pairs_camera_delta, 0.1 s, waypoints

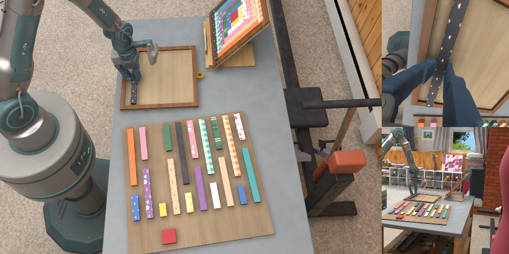R -214 -201 1415, 12 50 86, 99 -9 -9, 20. Base. Camera 1163, -4 -48 -88

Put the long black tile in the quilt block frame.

position x=+0 y=+3 z=+5 rotation rx=+1.1 ry=-0.1 rz=+0.0 grip=+10 | base forward=+0 left=+0 turn_left=+0.0
